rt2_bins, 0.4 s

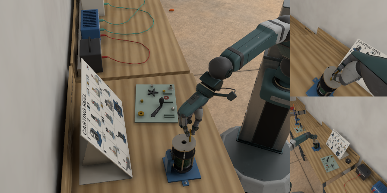R 695 -321 194, 24 14 -96, 67 -74 6, 0, tips 16 36 124, 16 54 125, 6 45 63. Base. Camera 1394 -198 969, -69 -28 -66, -38 92 0

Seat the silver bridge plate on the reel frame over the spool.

0 128 128 121 128 128 128 255 128 128 128 128 128 128 128 128 128 128 128 128
